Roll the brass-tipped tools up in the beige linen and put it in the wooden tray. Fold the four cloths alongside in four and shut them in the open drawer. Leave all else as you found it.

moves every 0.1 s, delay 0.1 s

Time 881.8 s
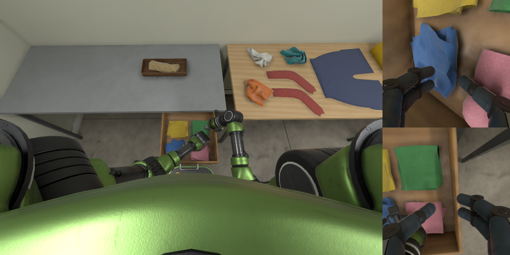C568 R537709331504599511600496501031t500475646i512524647m488524646e556649239 L495744307436576498576564501034t500526646i512475646m488475647e458648260 E500569

L510474501501500497500
L500472501501500494500
L489472502501500492500
L481473502500500491500
L476474502500501491500
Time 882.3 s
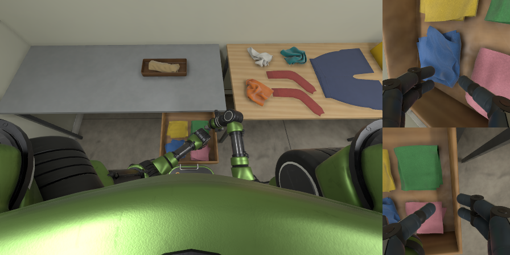C568 R537709331504599511600496501031t500475646i512524647m488524646e556649239 L495734308441581499581559502034t500526646i512475646m488475647e453649256 E500569

L473477503500501492500
L472479503501500493500
L472480504501500493500
L471481504501500492500
L471481504500500493500
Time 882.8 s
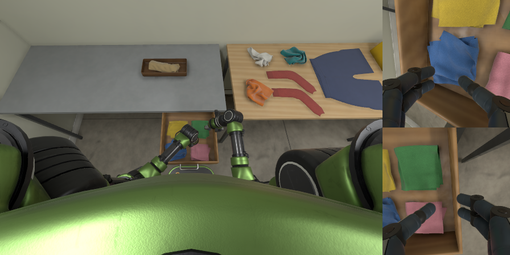C568 R537709331504599511600496501031t500475646i512524647m488524646e556649239 L483724310453588499588547502034t500526646i512475646m488475647e441650244 E500569

L471482504500500494500
L471482504500500495500
L471483504501500496500
L470483504501500497500
L470483504501500497500
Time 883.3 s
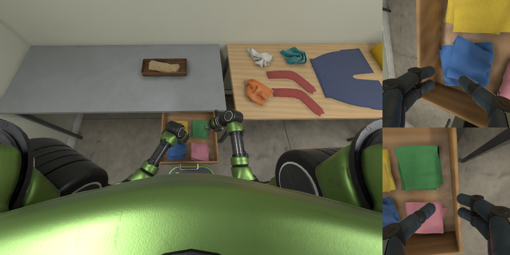C568 R537709331504599511600496501031t500475646i512524647m488524646e556649239 L473717312460592500592540502034t500526646i512475646m488475647e438649237 E500569

L470484504500500497500
L470484505500500497500
L470485505500500497500
L469485505500500497500
L469486505500500497500
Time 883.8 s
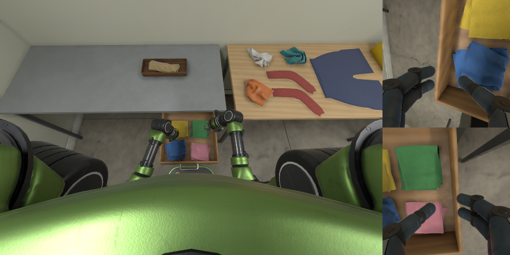C568 R537709331504599511600496501031t500475646i512524647m488524646e556649239 L460711315465594500594535502034t500526646i512475646m488475647e440648232 E500569

L469487505500500497500
L469488505500500497500
L469489505500500497500
L468489505500500497500
L468489505500500497500
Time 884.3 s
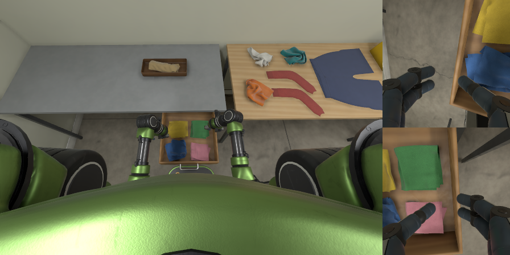C568 R537709331504599511600496501031t500475646i512524647m488524646e556649239 L446705317471596500596529502034t500526646i512475646m488475647e445648231 E500569

L467490506500500497500
L468491506500500497500
L470493505500500497500
L474495504
L480496503500500499500
